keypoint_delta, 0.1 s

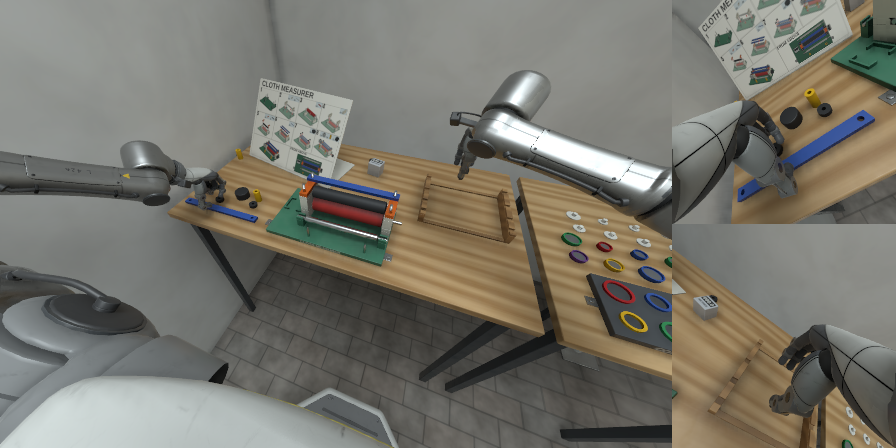R 340 359 543, 0 100 0, 35 0 94, 50, tips 13 18 134, 25 84 135, 6 84 135, -11 84 131. L -388 499 563, 0 100 0, -34 0 -94, 20, tips 16 -25 122, 17 -76 124, 7 -47 80, -11 -44 71. Base. Camera 542, 0 73 68, 100 0 0

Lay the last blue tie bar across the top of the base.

R500500500501500505498500497t500499500i500500500m500500500r500500500 L501524501500501500500500500t500500500m500500500r500500500 B500500500
